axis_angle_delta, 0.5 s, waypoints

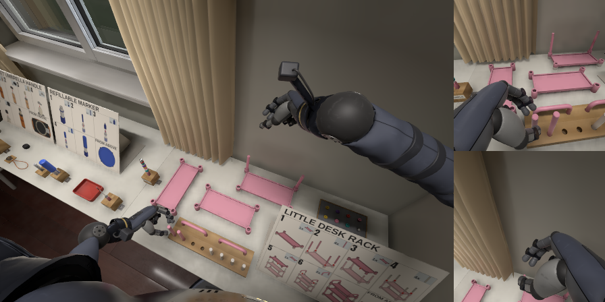R 499 -21 487, 15 57 -81, 97 -26 0, 24, tips 15 27 124, 24 66 126, 7 66 125, -10 40 66, -22 39 60. L 296 254 121, -4 -57 -82, -100 6 1, 25, tips 15 -27 124, 24 -67 125, 6 -66 125, -10 -40 66, -21 -39 60. Base. Camera 123 12 846, 59 10 -80, 18 -98 0

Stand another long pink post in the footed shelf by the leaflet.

right position: 0.0 0.0 0.0; gripper: 2.4; thumb: 0.0 0.0 0.0; ring: 0.0 0.0 -0.1; little: 0.0 0.1 0.0
left position: -0.1 -0.2 -0.6; rotation: 0.20 -0.76 0.62 0.1; gripper: 1.7; thumb: 0.0 -0.4 0.0; index: 0.0 0.5 0.0; middle: 0.0 0.5 0.0; ring: 0.0 0.0 0.0; little: 0.0 0.0 0.0
base: 0.0 0.0 0.0
